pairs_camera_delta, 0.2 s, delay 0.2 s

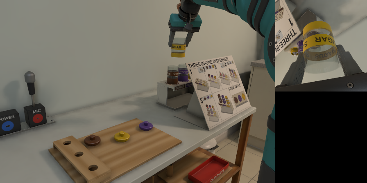R 166 -197 875, -10 62 78, -99 2 -14, 57. Camera 1249, 2 -95 -31

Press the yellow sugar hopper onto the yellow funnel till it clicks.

position x=+53 y=-71 z=+93 rotation rx=+0.3 ry=+3.8 rz=+1.1 grip=-10
